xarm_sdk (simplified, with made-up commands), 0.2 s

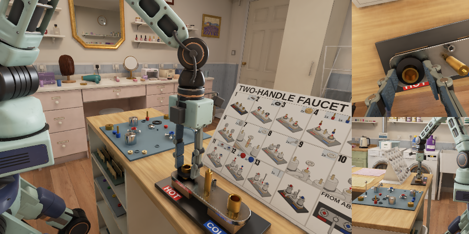R 387 -327 78, 0 -1 -100, 11 -99 1, 48. Base. Camera 90 -685 362, 55 77 -31, 82 -57 3
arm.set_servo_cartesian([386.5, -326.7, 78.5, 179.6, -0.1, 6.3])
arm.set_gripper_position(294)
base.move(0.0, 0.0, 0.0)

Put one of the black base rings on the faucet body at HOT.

arm.set_servo_cartesian([386.5, -326.7, 73.0, 179.6, -0.2, 6.3])
arm.set_gripper_position(247)
base.move(0.0, -0.1, 0.0)
